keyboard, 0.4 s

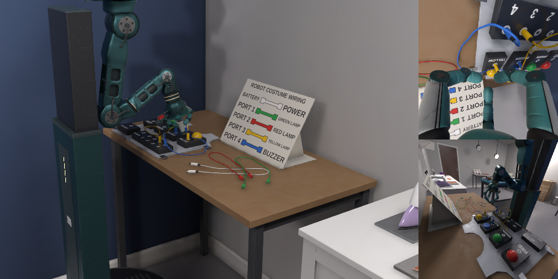R -108 712 2204, 19 83 52, -25 -47 85, 24, tips 0 -21 136, 18 10 137, -18 10 136. Base. Camera 825, 0 33 94, 100 0 0

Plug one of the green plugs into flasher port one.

> d47 f12 s33 i10 e33 j2
